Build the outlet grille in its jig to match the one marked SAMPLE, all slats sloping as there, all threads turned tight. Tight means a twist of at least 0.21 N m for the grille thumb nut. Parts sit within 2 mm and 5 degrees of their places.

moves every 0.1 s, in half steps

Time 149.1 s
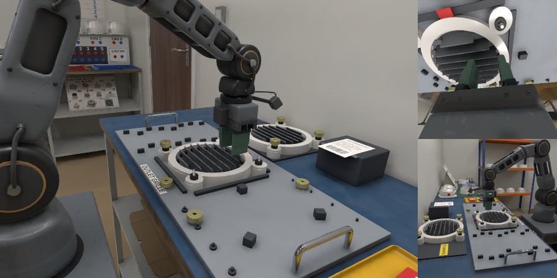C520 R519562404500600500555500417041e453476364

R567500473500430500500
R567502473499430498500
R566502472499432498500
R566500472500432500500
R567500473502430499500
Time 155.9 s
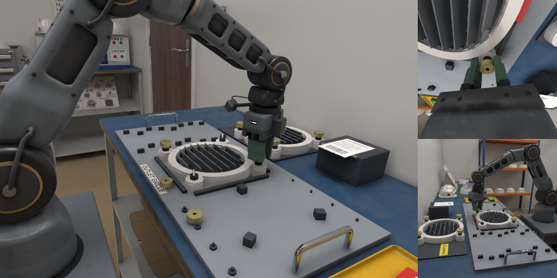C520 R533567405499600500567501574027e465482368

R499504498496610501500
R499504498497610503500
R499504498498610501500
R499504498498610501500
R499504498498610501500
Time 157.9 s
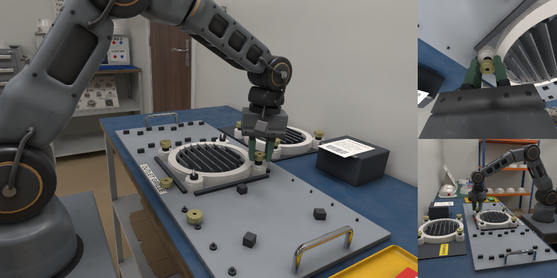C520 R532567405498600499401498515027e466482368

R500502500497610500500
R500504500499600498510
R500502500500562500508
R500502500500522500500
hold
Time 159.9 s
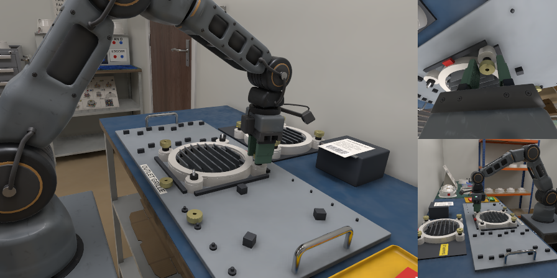C520 R532568405498600499534500406035e466482368

R500500500500386500500
R500500500500386500500
R500500500503386500500
R500500500503386500500
R500500500503384500500
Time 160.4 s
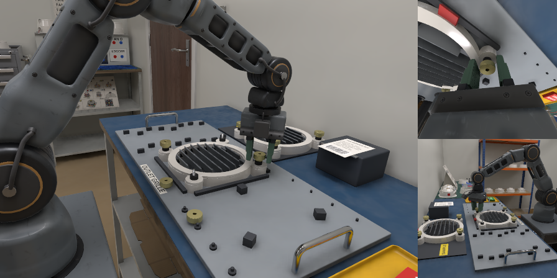C520 R532568405498600499599502486035e466482368

R500500500501384502500
R500500500500386500500
R500500500502386499500
R500500500503386500500
R502500499501394502465
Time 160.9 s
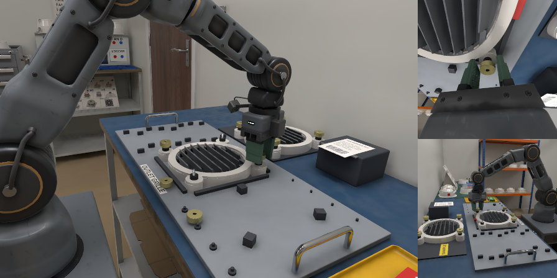C520 R532568405498600499558502581035e466482368

R500500500501434502500
R500500500500476500500
hold
hold
hold
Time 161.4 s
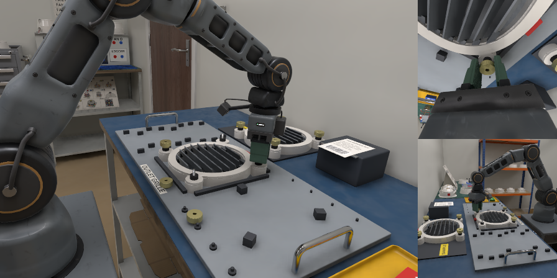C520 R533568405498600499532502595027e466483368

hold
hold
R500500500500548500500
R500502500500598500500
R500502500497614500500
R500502500497614500500
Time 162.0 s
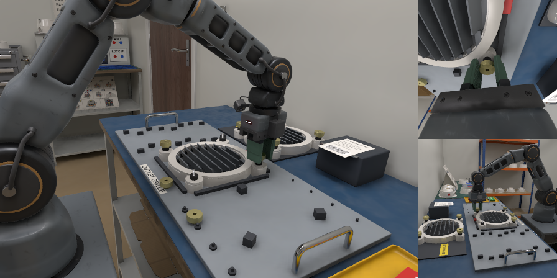C520 R533568405498600499585502553027e466483368

R500502500497614500500
R500502500497614500500
R500502500497614500500
R500502500498616501500
R500502500498616501500
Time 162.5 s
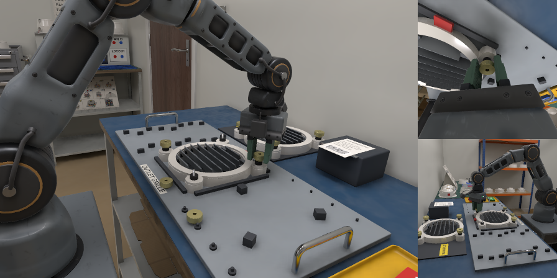C520 R532568405498600499586501449027e466483368

R500502500497614500500
R500502500497614500500
R500500500497614500500
R500500500499616498500
R500500500499616498500
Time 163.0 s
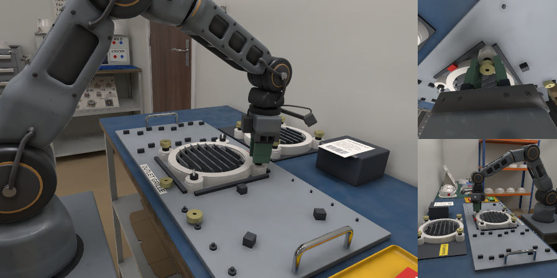C520 R532568405498600500495499400027e466483368

R500500500497614500500
R500500500497614500500
R500500500497614500500
R500500500497614500500
R500500500497616500500
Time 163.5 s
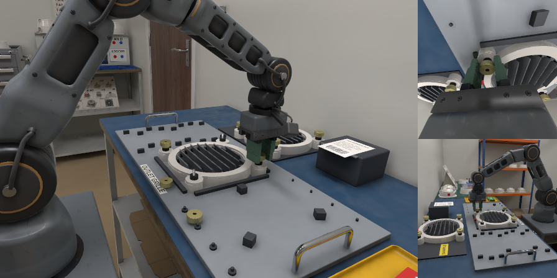C520 R533568405498600499409498458027e466482368

R500500500497616500500
R500500500498614501500
R500500500498614501500
R499500498497616500500
R499500498497608500510
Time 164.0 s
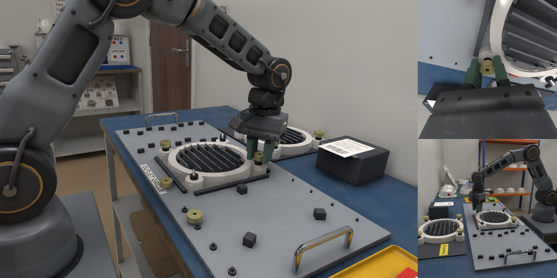C520 R533568405498600499421499561027e466483368

R500500500498566501508
R500500500500522500500
hold
R499500498500500500500
R500500500
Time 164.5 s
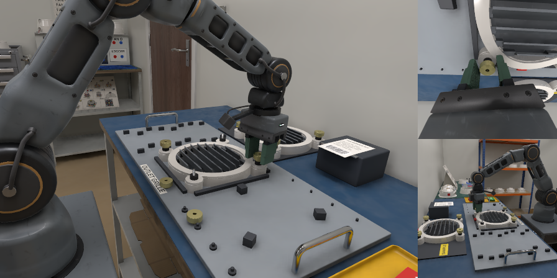C520 R532568405498600499434499575035e466483368

R500500500500492500500
R500500500500452500500
R500498500501410502500
R500498500501390502500
R500500500503388500500
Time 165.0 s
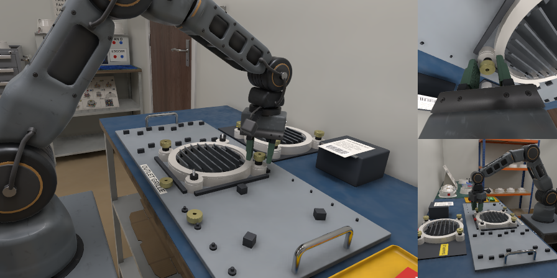C520 R532568405498600499404498528035e466483369

R500500500503388500500
R500500500503388500500
R500500500501388502500
R500500500501388502500
R500500500503386500500
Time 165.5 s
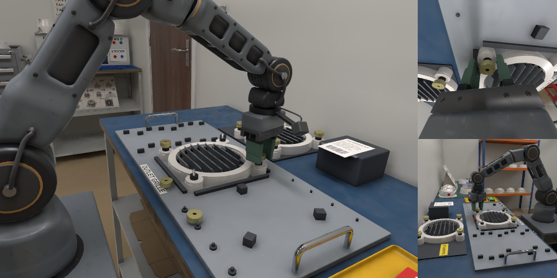C520 R532568405498600499429498429035e466483369

R500500500503386500500
R500500500502388499500
R500500500502388499500
R500500500501388502500
R500500500501388502500
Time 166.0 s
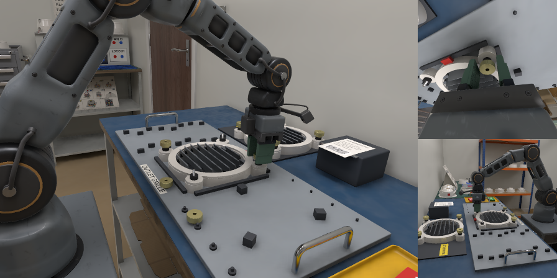C520 R532568405498600499528500404035e466483368

R500500500501388502500
R500500500503388500500
R500500500503388500500
R500500500502386499500
R500500500500386500500
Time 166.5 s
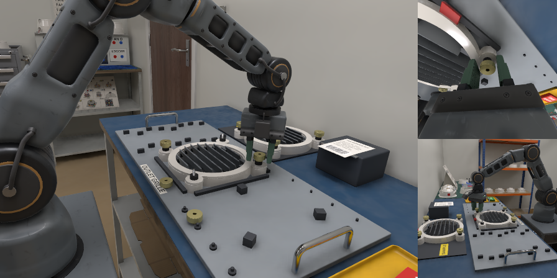C520 R532568405498600499599502490035e466482368

R500500500501388502500
R500500500503388500500
R500500500503396500465
R500500500500436500500
R502500499500478500500
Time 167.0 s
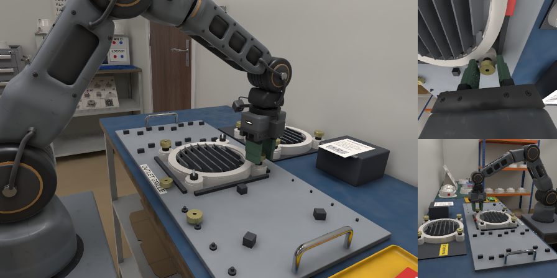C520 R532568405498600499575502566035e466483369

R500500500500496500500
hold
hold
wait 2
R500500500500548500500
R500500500499596498500
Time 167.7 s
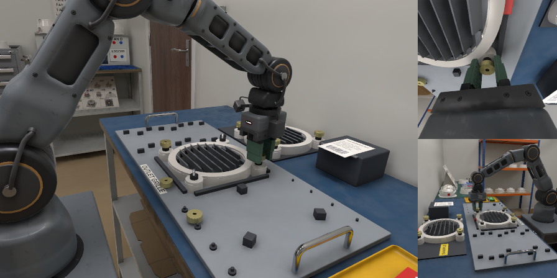C520 R533568405498600499584502555027e466483368

R500502500497612500500
R500500500497612500500
R500500500498612501500
R500502500498612501500
R500502500497612500500
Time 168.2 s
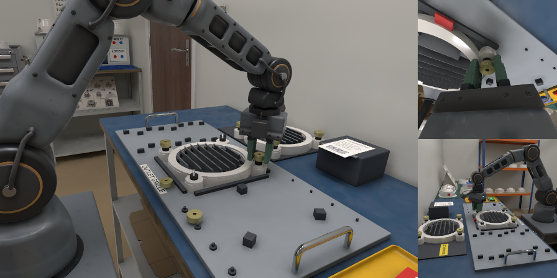C520 R533568405498600499588501453027e466483369

R500502500497612500500
R500500500499612498500
R500500500499614498500
R500500500497614500500
R500500500497612500500
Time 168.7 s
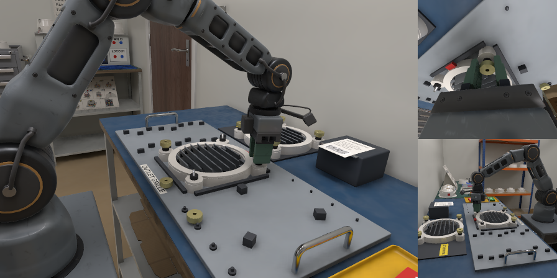C520 R533568405498600499501499400027e466483368

R500500500497612500500
R500500500497612500500
R500500500497612500500
R500500500497614500500
R500500500497614500500
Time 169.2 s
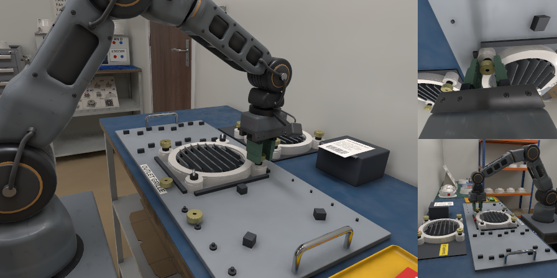C520 R533568405498600500413498451027e466483368

R500500500497612500500
R500500500497612500500
R500500500498612501500
R500500500498612501500
R500500500497606500510
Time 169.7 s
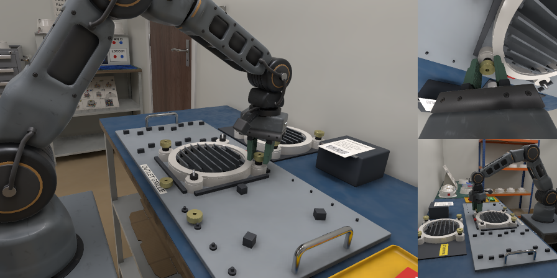C520 R533568405498600499415499553027e466483369

R500500500499566498508
R500500500500522500500
hold
R500500500500492500500
R500500500500452500500
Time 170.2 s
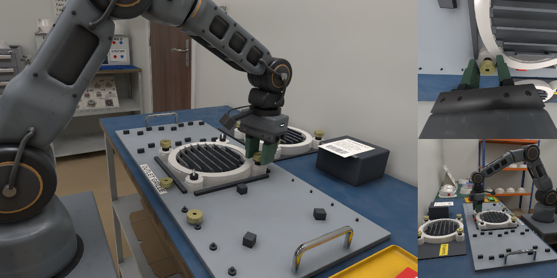C520 R533568405498600499432499574035e466483369

R500500500501410502500
R500500500503390500500
R499500498503388500500
R499498498503388500500
R500500500501388502500
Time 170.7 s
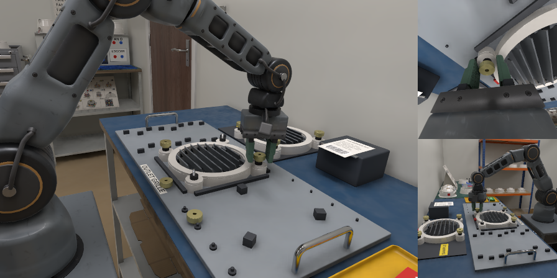C520 R532568405498600500401498486035e466483368

R500500500500386500500
R501500502502386499500
R500500500503388500500
R500500500501388502500
R500500500501388502500
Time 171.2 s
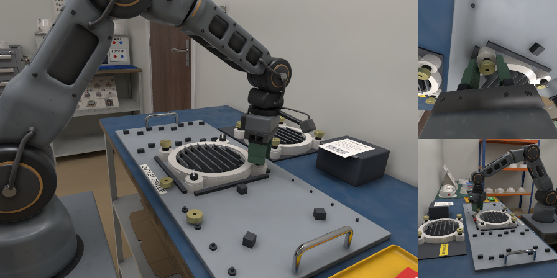C520 R532568405498600499456498410035e466483369

R500500500503388500500
R500500500503388500500
R500500500501388502500
R500500500501388502500
R500500500503388500500
